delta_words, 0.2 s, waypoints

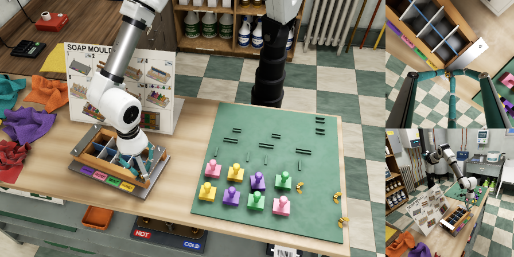R -209 832 527, -1 100 0, 99 1 -13, 19, tips 0 -19 200, 13 8 199, -4 12 197. Base. Camera 914, -5 76 64, 100 6 0

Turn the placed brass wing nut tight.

R right 3 down 2 away 1 cw 14 close 1t500504499i499499500m490496502 B500500500
